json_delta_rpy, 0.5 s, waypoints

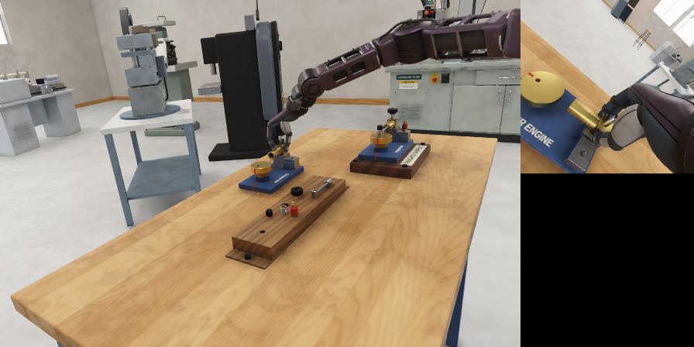R 612 -436 78, 3 7 -100, 92 -40 0, 20, tips 12 18 105, 20 51 106, 6 51 105, -9 36 47, -18 35 43. Camera 504 569 379, 16 -92 -35, -99 -13 -10

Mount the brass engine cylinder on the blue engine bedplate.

{"arm": {"position": {"x": -4.4, "y": 26.6, "z": 26.1}, "rotation": {"roll": -0.6, "pitch": 0.0, "yaw": 4.7}, "grip": 0.52, "thumb": {"thumb_x": 0.4, "thumb_y": -6.6, "thumb_z": 0.0}, "index": {"index_x": -1.0, "index_y": 15.5, "index_z": 0.0}, "middle": {"middle_x": -0.1, "middle_y": 15.1, "middle_z": 0.0}, "ring": {"ring_x": 0.0, "ring_y": -1.5, "ring_z": 4.8}, "little": {"little_x": 0.5, "little_y": -1.5, "little_z": 4.2}}}
